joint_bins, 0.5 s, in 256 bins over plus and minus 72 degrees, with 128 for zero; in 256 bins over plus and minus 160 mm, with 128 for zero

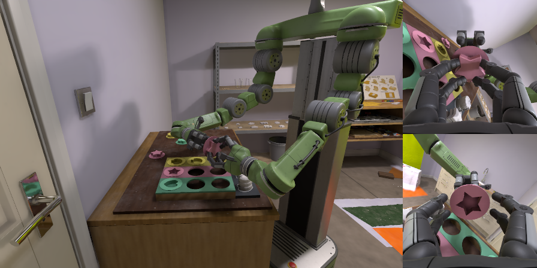R joints 7 11 47 25 131 -120 4, 573 -10 172, 0 100 1, 87 0 50, 82, tips 18 -49 147, 18 49 147, -18 49 147, -18 -49 146. L joints 8 12 61 1 129 -122 86, 568 18 168, 0 -100 0, -50 0 86, 32, tips 18 24 147, 18 -24 147, -18 -13 144, -18 13 144. Torso joints 719. Base. Camera 965 554 456, -50 -80 -33, -84 54 -3

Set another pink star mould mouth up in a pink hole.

127 128 128 128 127 129 127 167 128 128 128 128 128 128 128 128 128 128 128 128 128 128 128 128 128 128 128 35 128 128 128 128 128 128 128 128 128 128 128 128 128 128 128 128
